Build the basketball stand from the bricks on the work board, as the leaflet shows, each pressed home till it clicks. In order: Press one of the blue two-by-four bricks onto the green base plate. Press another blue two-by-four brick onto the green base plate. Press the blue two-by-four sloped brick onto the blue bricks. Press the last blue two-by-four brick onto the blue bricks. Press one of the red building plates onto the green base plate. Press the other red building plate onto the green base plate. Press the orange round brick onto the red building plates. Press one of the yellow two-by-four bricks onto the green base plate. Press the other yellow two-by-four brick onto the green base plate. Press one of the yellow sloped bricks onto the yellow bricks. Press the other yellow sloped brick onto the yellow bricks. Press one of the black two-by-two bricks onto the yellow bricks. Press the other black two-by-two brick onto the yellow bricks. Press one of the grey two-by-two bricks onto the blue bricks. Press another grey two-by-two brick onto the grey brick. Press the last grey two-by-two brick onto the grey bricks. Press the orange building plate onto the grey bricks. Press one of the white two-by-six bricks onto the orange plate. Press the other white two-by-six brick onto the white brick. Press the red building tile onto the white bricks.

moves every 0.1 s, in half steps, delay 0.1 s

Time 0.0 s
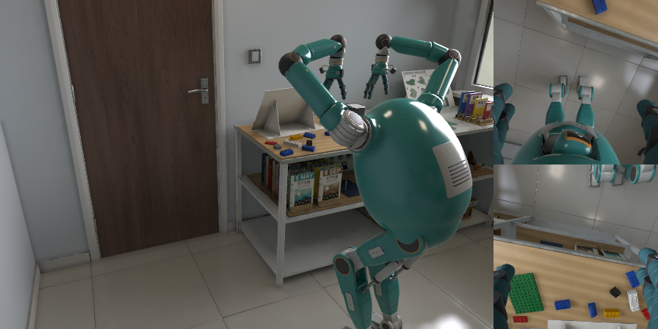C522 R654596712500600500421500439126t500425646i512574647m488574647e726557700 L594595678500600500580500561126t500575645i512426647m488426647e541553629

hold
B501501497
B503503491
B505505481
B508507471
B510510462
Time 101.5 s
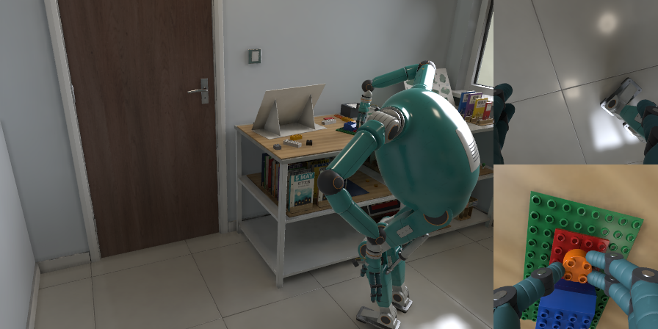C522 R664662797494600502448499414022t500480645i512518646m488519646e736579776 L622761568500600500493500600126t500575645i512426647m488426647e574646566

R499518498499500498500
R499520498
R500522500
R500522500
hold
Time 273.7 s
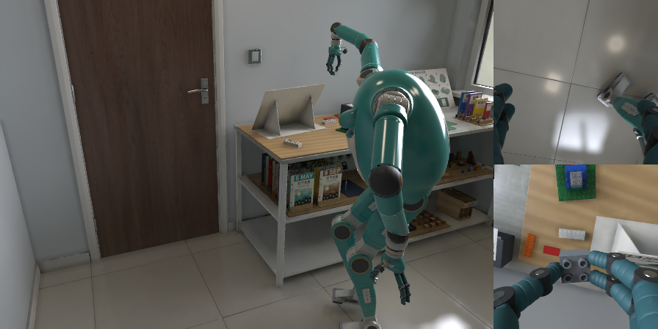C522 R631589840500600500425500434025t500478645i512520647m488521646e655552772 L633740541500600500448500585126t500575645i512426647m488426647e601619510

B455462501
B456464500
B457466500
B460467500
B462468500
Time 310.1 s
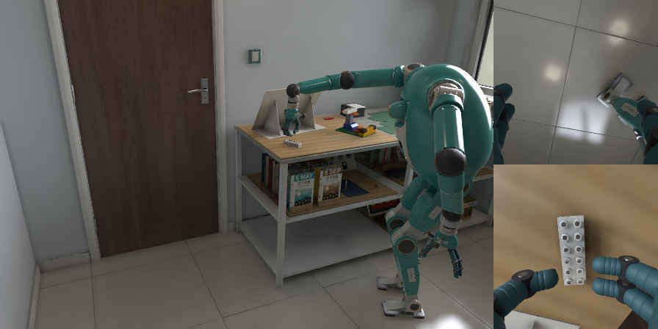C522 R558658743500600500435500424031t500475630i512523631m488523631e629591763 L694740575500600500448500585126t500575645i512426647m488426647e666619547

R504538499498498501500
R500530500
R500520500
R500510500
hold
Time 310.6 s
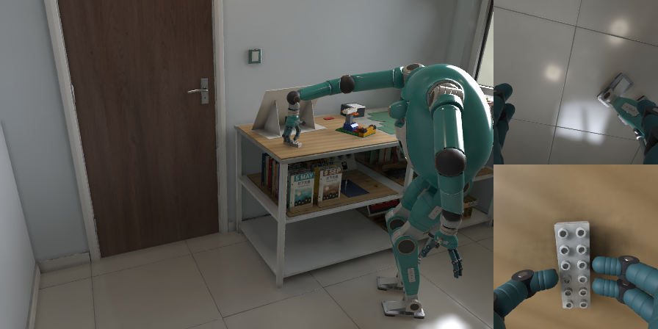C522 R559666743500600500436500423031t500475630i512523631m488523631e629596763 L694740575500600500448500585126t500575645i512426647m488426647e666619547

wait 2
Rt500506500i500495500m500495500
R500498500
Ri500495500m500495500
Rt500503500i500495500m500495500
Ri500495500m500495500
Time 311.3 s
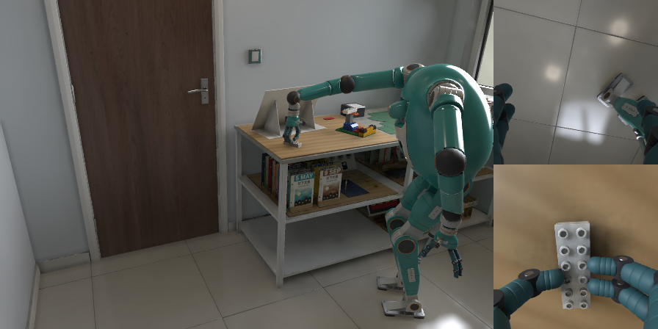C522 R559666743500600500436500423021t500481630i512518631m488518631e629596763 L694740575500600500448500585126t500575645i512426647m488426647e666619547

Rt500503500i500495500m500495500
Rt500500498i500499499m500499499
Rt500502497i500498498m500498498
hold
R500498500t500504498i500497499m500497499
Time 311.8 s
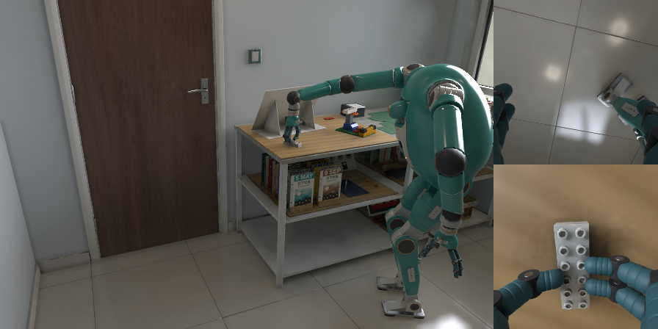C522 R559666743500600500436500423019t500480629i512516631m488516631e629596763 L694740575500600500448500585126t500575645i512426647m488426647e666619547

R500488500
R501474502
R511456509501510502500
R527446521501520502500e517464556
R553446543500532500500e538460585
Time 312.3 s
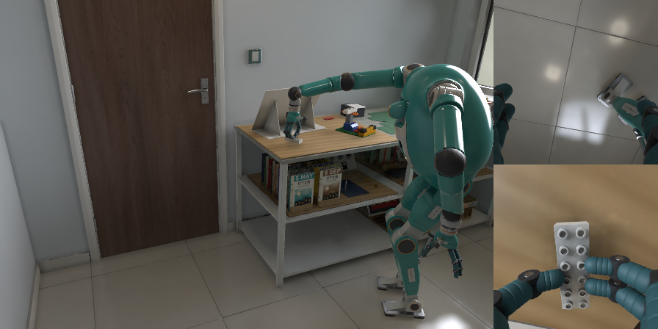C522 R561659744499600500432499426018t500481629i512516631m488516631e630593766 L694740575500600500448500585126t500575645i512426647m488426647e666619547

R577454560499544498500
R588460572500550500500
R590464571500550500500
R592466570498548499500
R592468570498548499500
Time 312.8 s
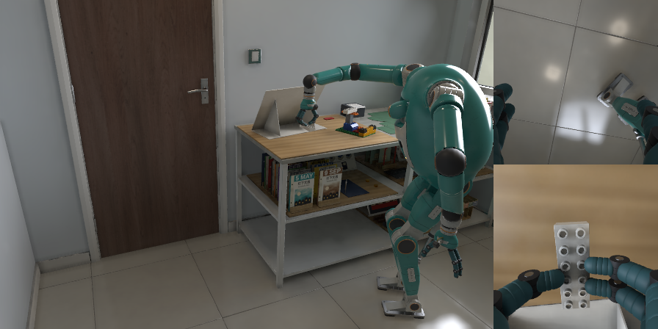C522 R582647761499600501408499460018t500481629i512516631m488516631e646584792 L694740575500600500448500585126t500575645i512426647m488426647e666619547

R592468570499550498500e593460566
R592468570499550498500
R590468571499548498500
R590468571499550498500
R590466571498550501500
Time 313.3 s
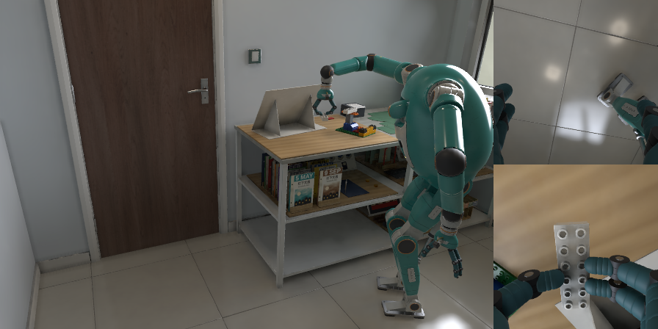C522 R608639780499600500400499505018t500481629i512516631m488516631e673574809 L694740575500600500448500585126t500575645i512426647m488426647e666619547

R590466571498548501500
R592468570499548498500
R592468568499548498500
R590470571499548498500
R590474569499546498500t500503499i500496498m500496498
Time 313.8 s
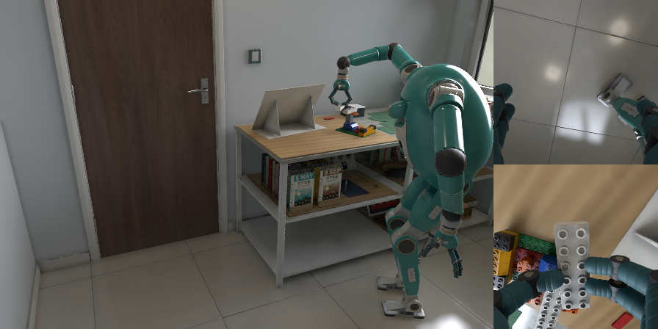C522 R633630799498600500413499550018t500481629i512516631m488516631e703560813 L694740575500600500448500585126t500575645i512426647m488426647e666619547

R581486561500542500500
R566500551500534500500e563474479
R538516530499522498500
R514526511
R501520502
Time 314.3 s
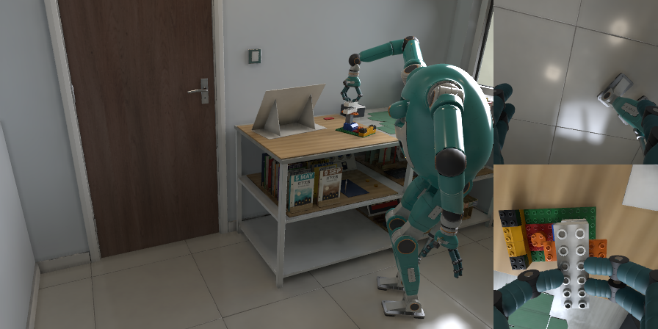C522 R650629812499600499433499574018t500480630i512516631m488515631e722551808 L694740575500600500448500585126t500575645i512426647m488426647e666619547

hold
hold
hold
R500508500498500499500
R499516502
R499516502498500499500
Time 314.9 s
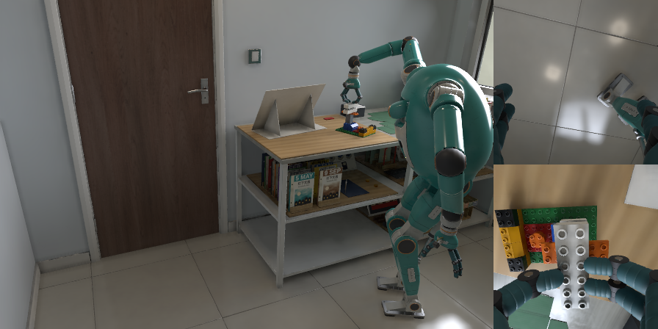C522 R650632812499600499433500574018t500480630i512516631m488515631e721551808 L694740575500600500448500585126t500575645i512426647m488426647e666619547

R500510500
hold
hold
R500506500
R500512500
R500516500
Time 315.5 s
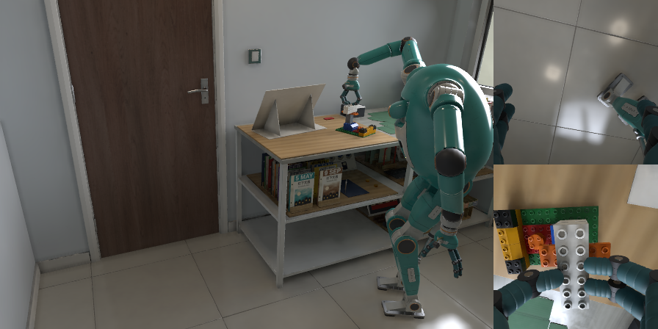C522 R650634812500600498433501574018t500480630i512515630m488515630e720552809 L694740575500600500448500585126t500575645i512426647m488426647e666619547

R502518499
R502524499
R502528499
R502532499
R502536499
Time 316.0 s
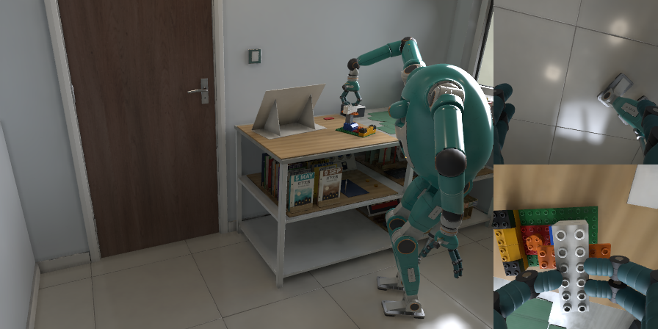C522 R650635812499600498433501574019t500479628i512515629m488515629e719552809 L694740575500600501448500585126t500575645i512426647m488426647e666619547

R502534499
R502530499
R502520499
R502512499
R502502499
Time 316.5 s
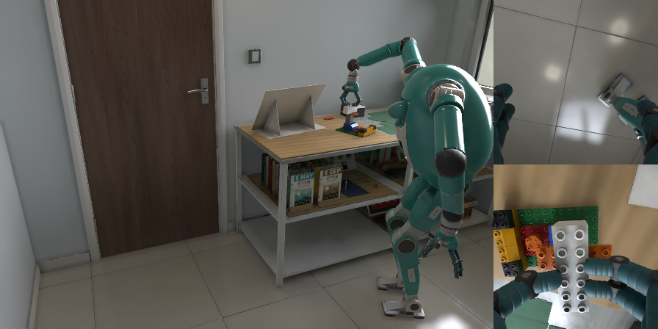C522 R650636812499600498433501574019t500479628i512515629m488515629e719552809 L694740575500600500448500585126t500575645i512426647m488426647e666619547

R502496499
R502496499
hold
R500498500
hold
Ri500498499m500498499
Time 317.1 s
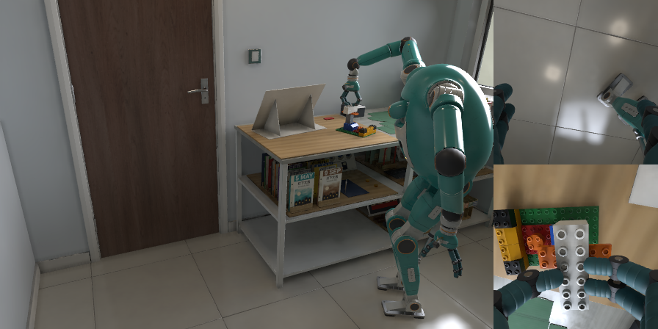C522 R650635812500600498433502574018t500480630i512515630m488515630e720552809 L694740575500600500448500585126t500575645i512426647m488426647e666619546

Rt500501499i500499500m500499500
R500498500t500499500i500501500m500501500
Rt500498500i500503500m500503500
Rt500496500i500504500m500504500
Rt500490500i500511500m500511500
Ri500511500m500512500
Ri500509500m500509500
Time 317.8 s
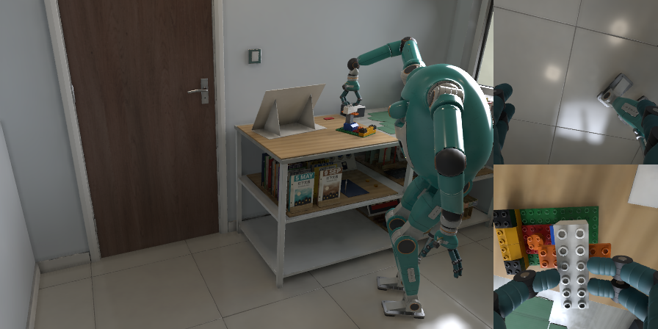C522 R650635812500600498433501574028t500475630i512520631m488520630e720552809 L694740575500600500448500585126t500575645i512426647m488426647e666619547

Rt500498500
hold
Rt500501499
R500498500
R500494500
R500492500
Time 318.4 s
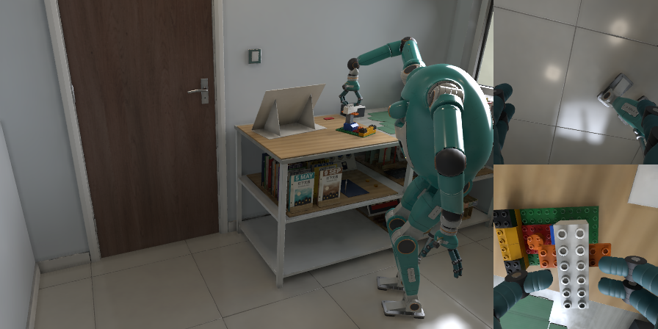C522 R650634812500600498433501574042t500470629i512529631m488529631e720552809 L694740575500600500448500585126t500575645i512426647m488426647e666619547

R498488501500502500500
R498472507
R499464517500504500500
R497484547500508500500
R496514576499514498500
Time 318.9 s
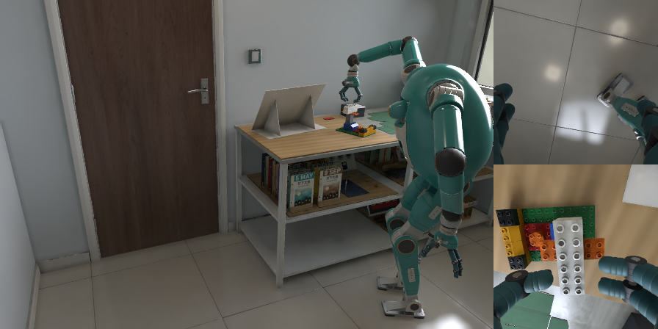C522 R650629814500600498434501575042t500470629i512529631m488529631e721551808 L694740575500600500448500585126t500575645i512426647m488426647e666619547

R494534592501516498500
R493540594502516499500
R495544593502516499500
R495548593504518499500
R495550593504518501500
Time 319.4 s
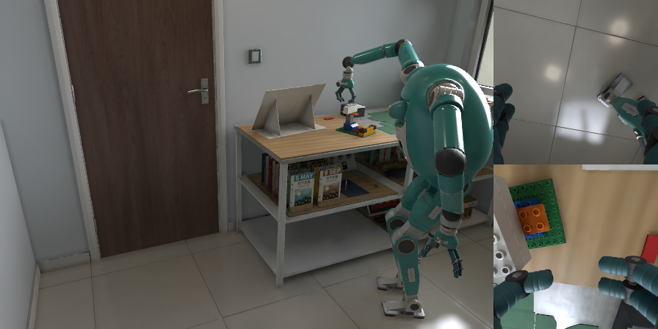C522 R648636837500600498445502584042t500470629i512529631m488529631e713556811 L694740575500600500448500585126t500575645i512426647m488426647e666619547

R496552589502516501500
R496554576502514499500
R497552559504512499500
R498546534504508499500
R499536511502504501500
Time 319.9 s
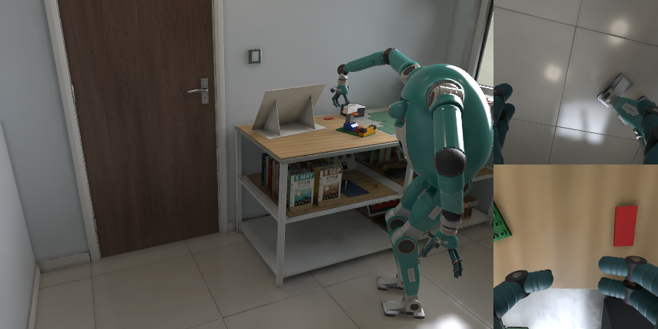C522 R647650860501600499458501591042t500470629i512529631m488529631e700568815 L694740575500600500448500585126t500575645i512426647m488426647e666619547

R500520500
R500506500
hold
hold
B500499501
B503495504
